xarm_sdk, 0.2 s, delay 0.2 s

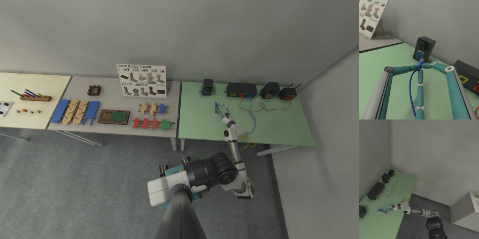R 487 -480 104, 95 7 -31, 0 -98 -22, 9, tips 0 -8 199, 14 8 200, -5 8 199. Base. Camera 42 -26 1099, 38 -11 -92, -28 -96 0
arm.set_servo_cartesian([486.7, -479.5, 104.3, -144.6, -67.9, -33.6])
arm.set_gripper_position(42)
arm.move_thumb(0.0, -7.7, 198.9)
arm.move_index(13.5, 7.9, 199.6)
arm.move_middle(-4.7, 7.6, 199.0)
base.move(0.0, 0.0, 0.0)

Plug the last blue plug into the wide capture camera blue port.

arm.set_servo_cartesian([518.2, -461.2, 100.1, -114.3, -53.8, -64.5])
arm.set_gripper_position(0)
arm.move_thumb(0.0, -2.8, 197.5)
arm.move_index(14.2, 7.7, 199.7)
arm.move_middle(1.2, 0.3, 196.0)
